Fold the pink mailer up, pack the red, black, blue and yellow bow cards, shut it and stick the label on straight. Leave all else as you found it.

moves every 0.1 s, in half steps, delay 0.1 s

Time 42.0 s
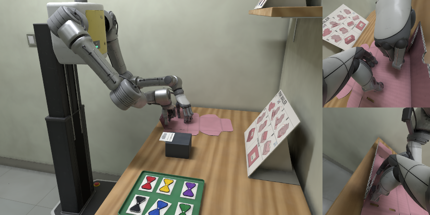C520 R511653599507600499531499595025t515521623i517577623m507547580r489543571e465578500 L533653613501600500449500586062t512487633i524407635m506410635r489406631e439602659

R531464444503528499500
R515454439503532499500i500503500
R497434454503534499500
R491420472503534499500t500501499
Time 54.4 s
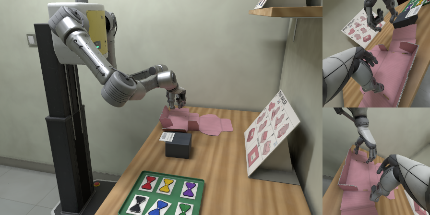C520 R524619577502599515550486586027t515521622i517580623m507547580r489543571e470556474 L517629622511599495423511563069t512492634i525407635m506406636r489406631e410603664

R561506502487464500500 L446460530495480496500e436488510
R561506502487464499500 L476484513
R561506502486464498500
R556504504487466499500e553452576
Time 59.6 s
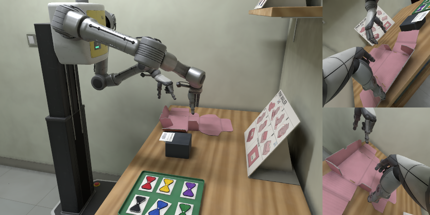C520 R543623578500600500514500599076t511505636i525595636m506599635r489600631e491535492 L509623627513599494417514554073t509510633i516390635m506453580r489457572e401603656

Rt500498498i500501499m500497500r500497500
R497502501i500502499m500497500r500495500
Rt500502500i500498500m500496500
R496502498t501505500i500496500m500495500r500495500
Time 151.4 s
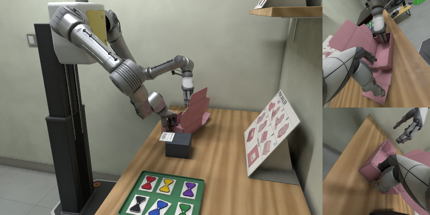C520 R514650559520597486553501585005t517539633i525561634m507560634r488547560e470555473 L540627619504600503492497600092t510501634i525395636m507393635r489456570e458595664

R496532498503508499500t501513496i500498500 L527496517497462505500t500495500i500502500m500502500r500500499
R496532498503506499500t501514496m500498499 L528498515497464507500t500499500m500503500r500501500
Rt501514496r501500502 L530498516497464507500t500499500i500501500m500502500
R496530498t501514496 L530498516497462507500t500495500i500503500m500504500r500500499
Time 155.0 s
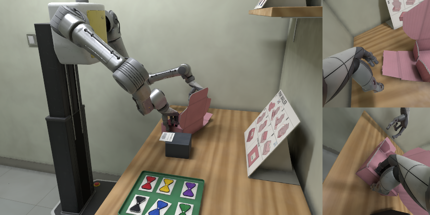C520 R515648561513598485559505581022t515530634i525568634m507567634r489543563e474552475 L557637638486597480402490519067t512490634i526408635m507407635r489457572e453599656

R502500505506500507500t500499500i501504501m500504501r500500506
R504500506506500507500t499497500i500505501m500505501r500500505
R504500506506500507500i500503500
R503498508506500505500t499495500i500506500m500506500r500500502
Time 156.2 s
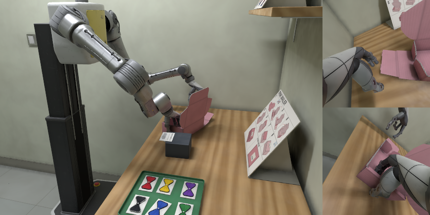C520 R516652565506600494558502582052t513515634i525581634m507586635r489543571e473555478 L557637638486597480402490519067t512490634i526408635m507407635r489457572e453598656

Ri501509502
Ri501511502m500502500
Ri501513502
Ri501514502
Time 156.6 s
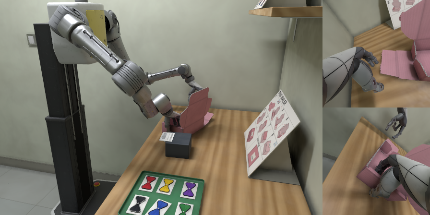C520 R516652565506600495558501582053t513515634i525580634m507587635r489543571e473556477 L557637637486597480402490519067t512490634i526408635m507407635r489457572e454599656

R496524494i501515503
R496524494i501517503m501501501 L513502500500504500500
Ri502518502m500500501 L534506498500512500500
Ri502519501m500499500 L537528495500514500500
Ri502519501 L519562493
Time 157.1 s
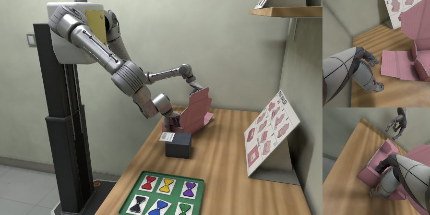C520 R516652565506600495558500582054t513515634i525581635m507588636r489543571e473556477 L561638637485597481403490524067t512490634i526408635m507407635r489457572e459596657

Ri502521500 L495568487
Ri502522500 L480536477
Ri502523500 L476490476499506497500
Ri502524500 L477450474496516494500
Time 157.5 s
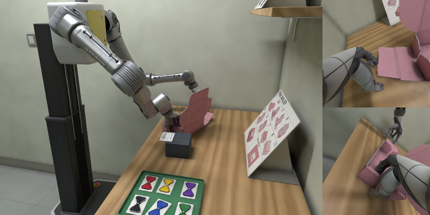C520 R516652565506600496558500582053t513515634i525582635m507587635r489543571e472556477 L560647634485597482404490526067t512490634i526408635m507407635r489457572e456598655

Ri502524500 L479434475493526490500i500501500m500501500
Ri502525499 L480440471488532488500i500502500
Ri502526499 L480452467485534484500t500498500i500501500
Ri502527499 L482462458483534483500t500493500i500503500m500502500r500500499
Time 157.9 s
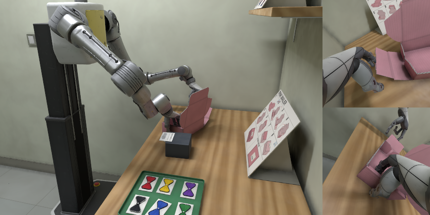C520 R516652564506600496558500582054t513515634i525583635m507587635r489543571e472556477 L556635628489597479410499543066t512490634i525408635m507408635r489457572e453598659

Ri502527499 L482474454484534482500t501485499i500506500m500507499r500500497
Ri502528499 L485484451484534482500t502476496i500512499m500512498r500500497
L487494452484532482500t501479496i500512499m500512498r500500497
L490502456483532481500t498510501i501498500m500498501r500500502
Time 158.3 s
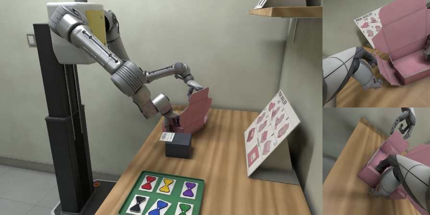C520 R516652564506600496558500582054t513515634i525583635m507587635r489543571e472556477 L552630618497596471423516562036t515470632i525418635m507418634r489456569e452598662

L490508460483532481500t497516503i501495501m500496502e502500501
Ri502528498 L490512464483532481500i501493501e504500500
Ri502529498 L492516470483532481500t500502500i501499501m500501500e508496502
L493518477485532480500t500499500
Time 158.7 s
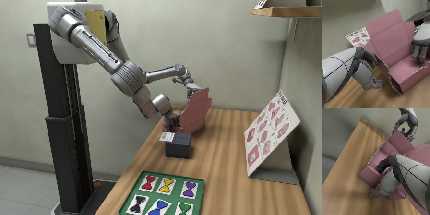C520 R516652564506600496557500582054t513515634i525584635m507587635r489543571e472556477 L550631609502592460443534575051t513482634i525416635m507416635r489456571e452598662

L492516483487532481500t500497500i500503500m500503500
L492516485487532481500t500494500m500502500
L491516487489534482500t501486498i499507499m500506499r500500497
L490518489491534482500t502477495i499512498m500510497
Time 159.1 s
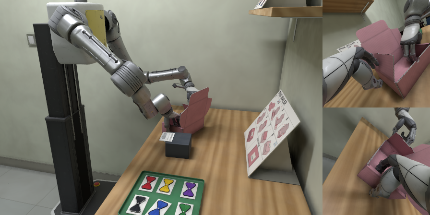C520 R516652564506600496557500582055t513515634i525584635m507587635r489543571e472555477 L549634605505587451466548581043t514477634i525417636m507419635r489456571e457596663

Ri503529498 L487518490497532483500t499505500i501501500m500499500r500500501
L484520492506530487500t498513502
L483518494515528487500
Ri502529498 L486516496518526484500t499505501i502497501
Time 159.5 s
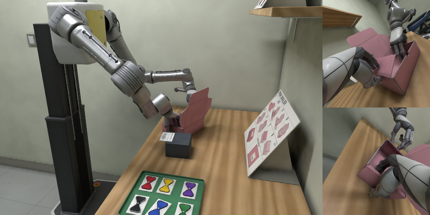C520 R516652564506600496557500582055t513515634i526584635m507587635r489543571e472555477 L546638602504586450490550586041t514477634i525420635m507420635r489456571e462594664

L490514498519524483500t500500501i501500500m500501500
L492512498519524483500t500499500i501502500
Ri502529498 L494512499517526482500t500497500i500504500m500503501
L496514500517528482500t501494499i499503500m500501500
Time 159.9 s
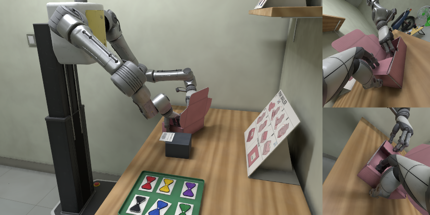C520 R516652564506600496557500582055t513515634i526584635m507587635r489543571e472555477 L544640602507592461512538592043t514478634i527419636m506419635r489456571e464592665

L498514499517528482500t501491498i499503499m500502499r500500498
L500514500518526480500t500493499m500502499r500500497
L500516500516526479500t500495500i500503500m500503500r500500497
Rr500501500 L498516499516526479500t500497500i500503500
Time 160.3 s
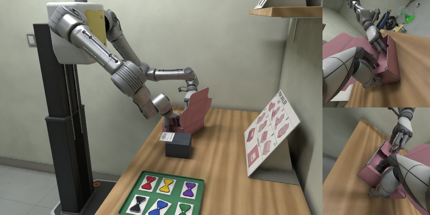C520 R516652564506600496557500582055t513515634i525584635m507587635r489543571e473555477 L543643602514594470534524591034t515471633i525422635m506420634r489456569e468590665

L501516498516526479500t499498500
L504514497516524481500t500496499i500504500m500503500
L506514496517520482500t500496499
Rr500499500 L506516496517516482500t499496499m500502500
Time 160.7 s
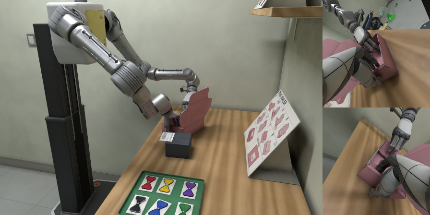C520 R516652564506600496557500582055t513515634i525585635m507587635r489544571e472555477 L544645601523595477552508585030t515470633i525425635m506424635r489456568e470589665

L506516496517514482500t499496500i500503500m500502500
L503516499515510483500t499495499i500503499m500502499
L502514501513506486500t499493499i500504499m500503499r500499499
L499512502511500490500t499492498i500505499m500504499
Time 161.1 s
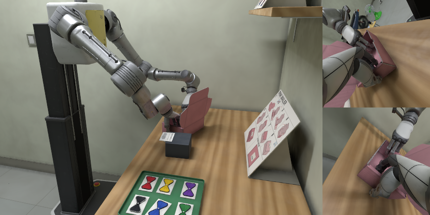C520 R516652564506600496557500582055t513515634i525585635m507587635r489543571e472555477 L545648601533593486559491580025t516468633i525427635m506426634r489456568e470589665

Lt499492498
L503506504t499491498i499505500m500503500r500500499
L506506507496502505500t499489497i499506499m500503500
L507504510489504508500t499488497m500504499
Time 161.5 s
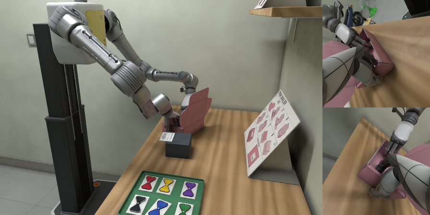C520 R516652564506600495557500582055t513515634i525585635m507587635r489543571e473555477 L545648601536593490559486580022t516467633i525428635m506429634r489455566e470589665

L508504511486506511500t499487496i499507498
L508504511484508515500t499487496i499508498m500505498r500500499
L507502510482508516500t499487496i499510498m500507498
Ri502521498r501500500 L507500510482508516500t499486496i499511498m500507498
